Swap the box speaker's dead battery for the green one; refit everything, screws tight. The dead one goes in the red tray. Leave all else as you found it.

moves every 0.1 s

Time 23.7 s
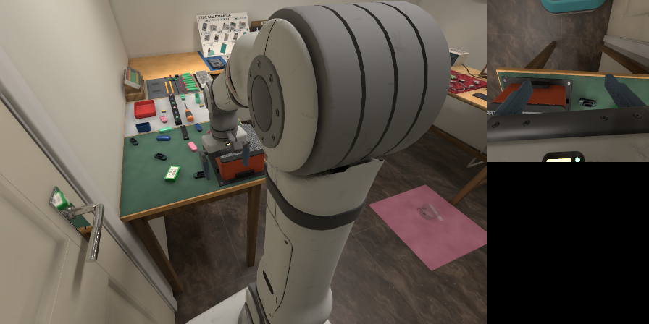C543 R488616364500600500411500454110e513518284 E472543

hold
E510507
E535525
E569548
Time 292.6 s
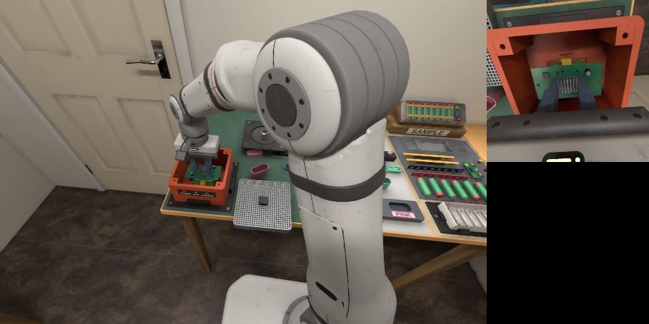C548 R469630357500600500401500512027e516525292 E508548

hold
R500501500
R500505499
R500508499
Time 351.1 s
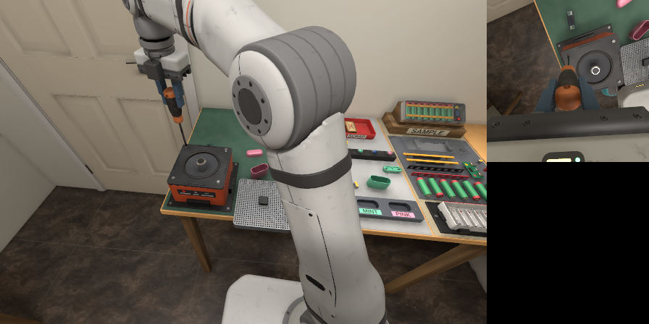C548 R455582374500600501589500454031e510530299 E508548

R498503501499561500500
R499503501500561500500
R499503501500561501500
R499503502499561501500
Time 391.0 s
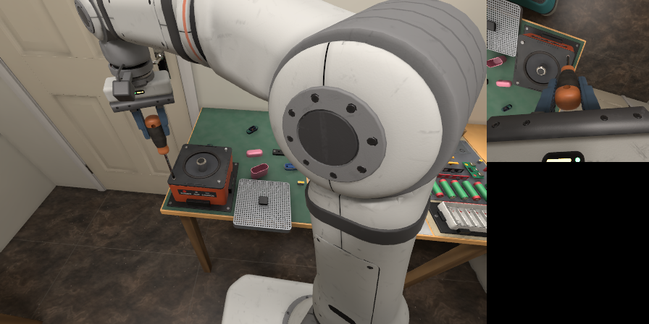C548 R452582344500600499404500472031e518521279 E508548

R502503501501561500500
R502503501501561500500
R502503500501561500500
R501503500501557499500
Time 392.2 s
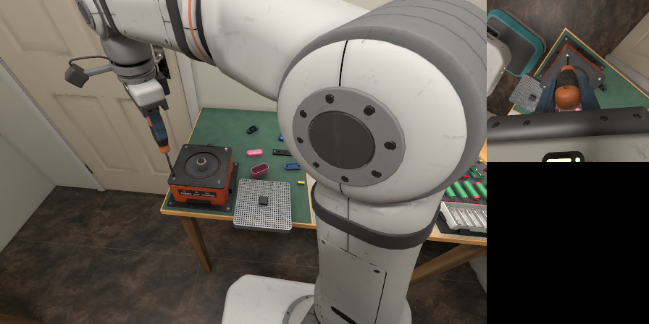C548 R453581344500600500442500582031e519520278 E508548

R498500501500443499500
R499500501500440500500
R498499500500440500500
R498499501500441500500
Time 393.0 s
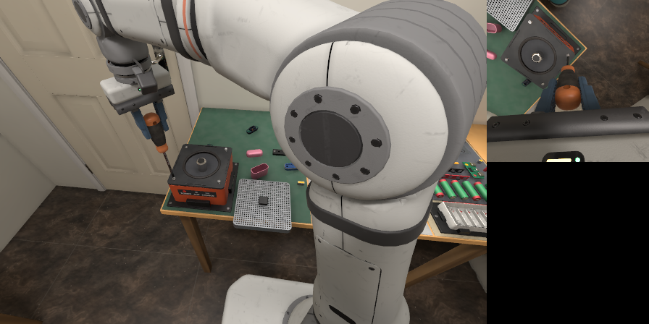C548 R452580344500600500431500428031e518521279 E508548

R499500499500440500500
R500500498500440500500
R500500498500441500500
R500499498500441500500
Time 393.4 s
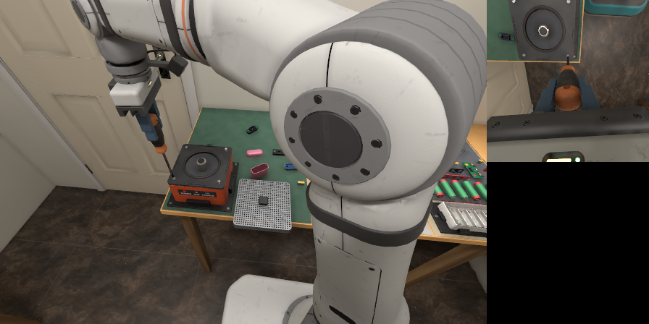C548 R451580343500600500509500400031e518520279 E508548

R500500498500440500500
R501499498500440500500
R501500499500440500500
R501500499500440500500
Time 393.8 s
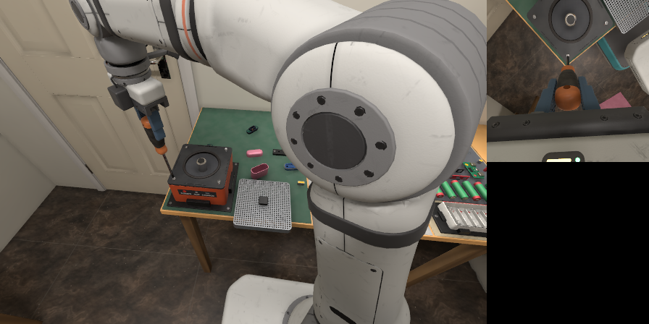C548 R452580343500600500574500433031e518520279 E508548

R501500499500440500500
R502499499500440500500
R502499500500440500500
R502500500500444500500
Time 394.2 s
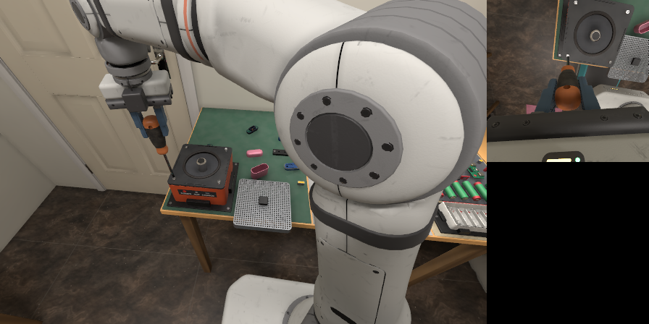C548 R452580342501600500597499523031e519520278 E508548

R501500500500464500500
hold
R500499500500498501500
hold
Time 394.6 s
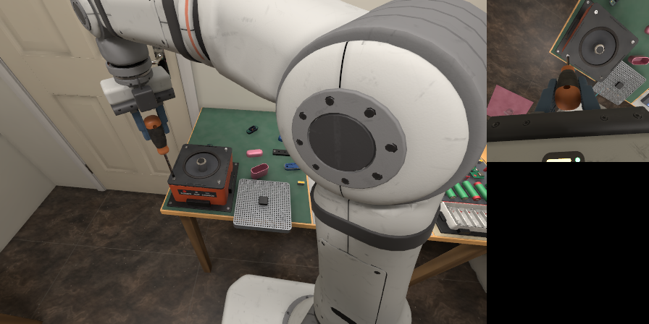C548 R452580342500600500585500553031e519520278 E508548

R501500500500500500500
hold
R500502500
R500504500
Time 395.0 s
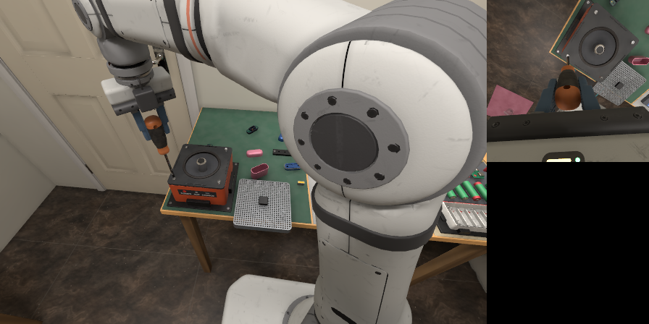C548 R453581342500600500585500553031e519520278 E508548

R500506500
R500505500500503500500
R500503500500522500500
R499503500500542499500
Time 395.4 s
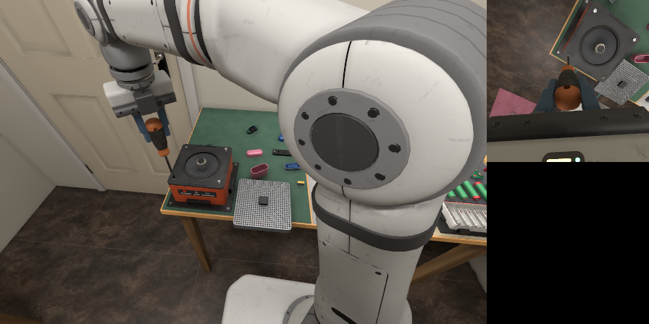C548 R452582343500600500590500543031e519520278 E508548

R498503500500553499500
R498503500500556500500
R498503501500556500500
R498503501500556500500
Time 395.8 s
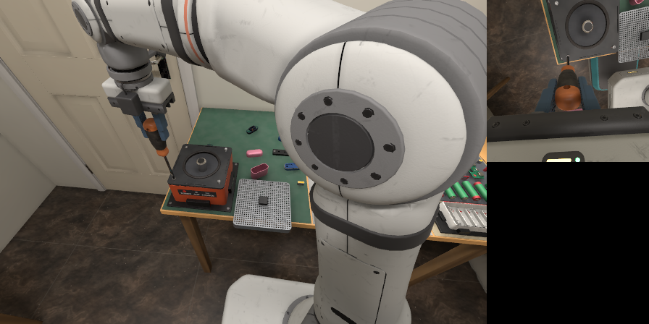C548 R452582343500600500595500468031e518520278 E508548

R498503501500556500500
R499503501500556500500
R499503502500556500500
R499503502500556500500
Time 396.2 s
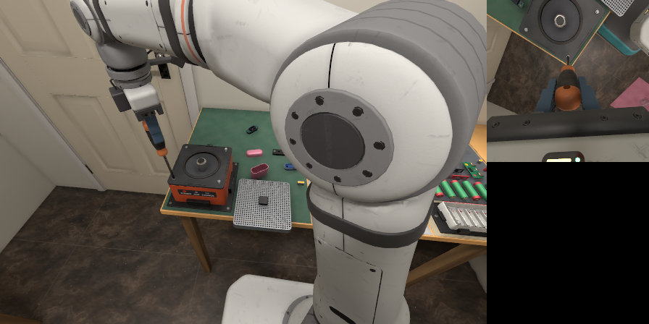C548 R451582343501600500552500415031e518520279 E508548

R500503502500556500500
R500503502500556501500
R500503502500556500500
R500503502500556500500
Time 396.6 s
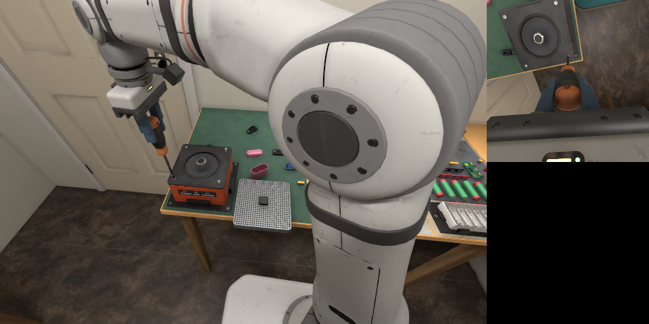C548 R451582344500600500476500403031e517521280 E508548

R501503502501556500500
R501503502501557500500
R501503501501557500500
R502503501501556500500
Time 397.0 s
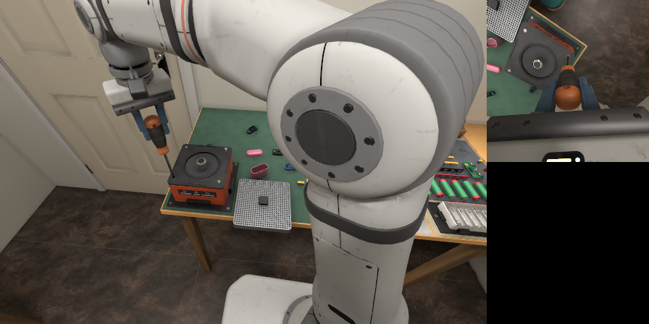C548 R452582344501600499414500449031e517521280 E508548

R502503501501556500500
R502503501501556500500
R502503501501557500500
R502503500501556500500
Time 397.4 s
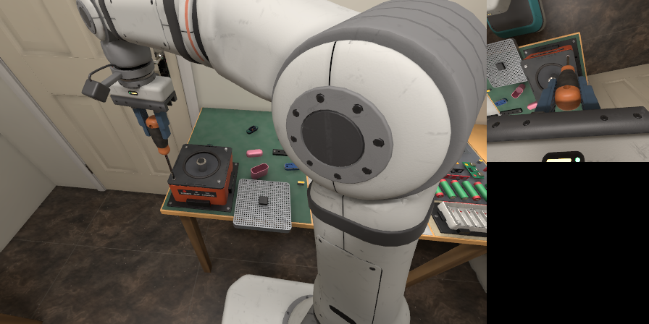C548 R453582344500600500406500534031e518520279 E508548

R501503500500554500500
R501503500500549499500
R501503500500536499500
R500500500500495500500
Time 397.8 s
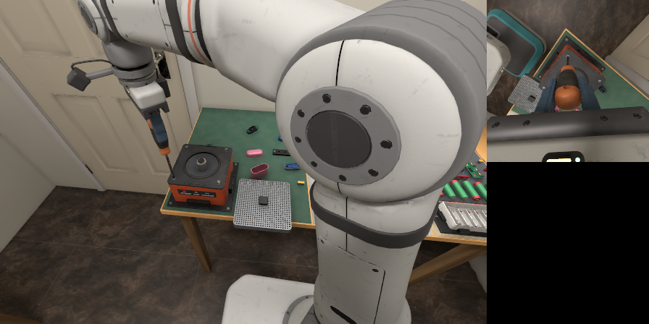C548 R453582344499600500445500583031e519520279 E508548

hold
hold
R500500500
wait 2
R500500500500502500500
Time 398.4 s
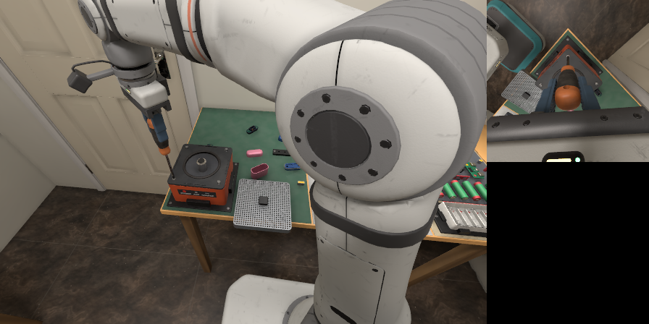C548 R453582344500600500433500575031e519520279 E508548

R500500500500505499500
R500496500
R500491500500500499500
R500488500500481500500
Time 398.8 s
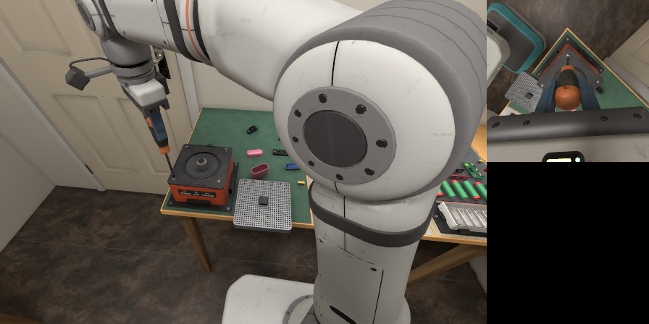C548 R453580344501600499436501577031e518520279 E508548

R500489500500459501500
R503492500500447500500
R506496500500445500500
R510499499500445500500
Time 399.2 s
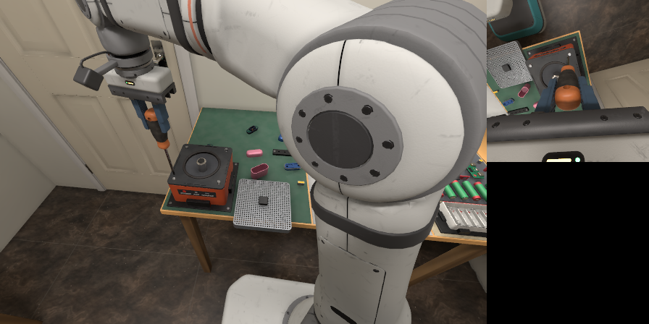C548 R454577344500600500402500521031e519520278 E508548

R513500498500444500500
R516500497500444500500
R518500497500444500500
R521500497500445500500
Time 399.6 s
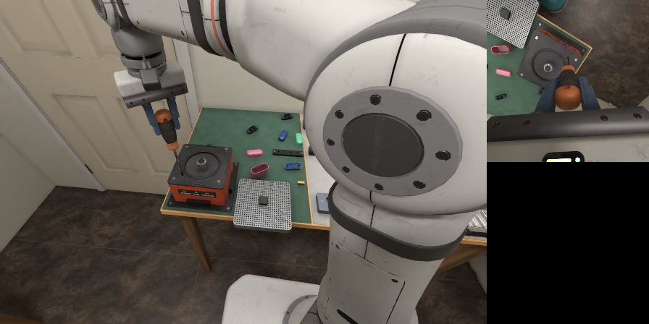C548 R460578343500600500417500445031e524519275 E508548

R522499496500444500500
R523499495500444500500
R523499496500444500500
R523499496500444500500
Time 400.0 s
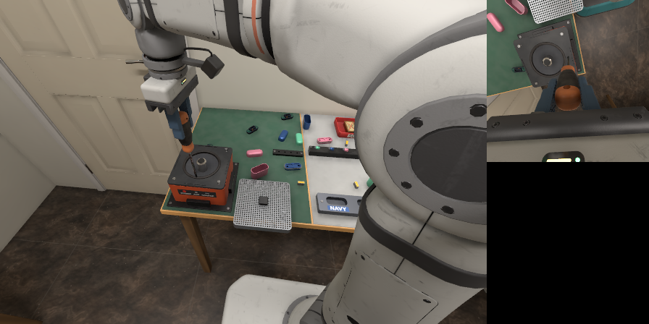C548 R468577341500600500472500404031e530517270 E508548

R523499495500444499500
R522499495500444499500
R520500496500445500500
R517500497500445500500
